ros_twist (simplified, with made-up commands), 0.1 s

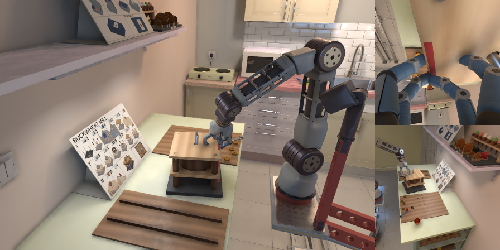R 669 48 196, 18 -45 -88, 98 17 11, 45, tips 18 -22 145, 18 39 146, -18 -9 138, -18 -18 146. Base. Camera 552 1035 746, 22 -88 -43, -97 -25 1

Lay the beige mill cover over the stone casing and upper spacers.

twist: {linear: {x: 0.001, y: -0.003, z: -0.024}, angular: {x: 0.00, y: 0.00, z: 0.00}}
gripper: {position: 0.030}
thumb: {thumb_x: 0.000, thumb_y: 0.000, thumb_z: 0.000}
index: {index_x: 0.000, index_y: 0.000, index_z: 0.000}
middle: {middle_x: 0.000, middle_y: 0.000, middle_z: 0.000}
ring: {ring_x: 0.000, ring_y: 0.000, ring_z: 0.000}
cmd_vel: {linear: {x: 0.000, y: 0.000}, angular: {z: 0.00}}
